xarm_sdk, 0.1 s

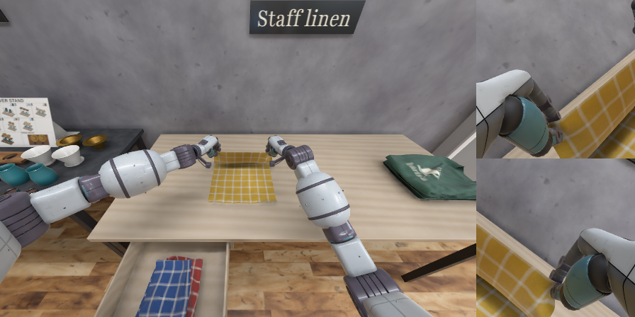R 874 -170 929, 48 10 -87, 85 19 50, 0, tips 18 56 151, 31 65 156, 3 60 154. L 876 117 931, 49 -20 -85, -79 32 -53, 0, tips 20 -50 152, 29 -65 155, 6 -61 152. Base. Head 0 40. Camera 199 0 1457, 77 0 -64, 0 -100 0
right.set_servo_cartesian([873.9, -169.7, 929.2, 150.3, 0.2, 102.2])
right.set_gripper_position(0)
right.move_thumb(18.5, 56.1, 151.2)
right.move_index(30.8, 64.7, 155.6)
right.move_middle(3.4, 59.8, 154.5)
left.set_servo_cartesian([875.9, 116.9, 930.8, -148.3, 0.0, -111.9])
left.set_gripper_position(0)
left.move_thumb(20.4, -50.4, 151.5)
left.move_index(29.5, -65.5, 154.6)
left.move_middle(5.6, -61.1, 152.5)
base.move(0.0, 0.0, 0.0)
head.move(0.0, 40.1)

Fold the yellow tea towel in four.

right.set_servo_cartesian([846.3, -169.7, 924.3, 150.5, 0.0, 102.3])
right.move_thumb(26.6, 88.9, 134.1)
right.move_index(27.4, 34.0, 140.6)
right.move_middle(7.6, 47.3, 146.7)
left.set_servo_cartesian([848.3, 117.5, 925.1, -148.4, -0.1, -112.0])
left.move_thumb(26.7, -84.2, 135.0)
left.move_index(28.9, -39.9, 142.1)
left.move_middle(6.8, -52.5, 147.8)
base.move(0.2, 0.0, 0.0)
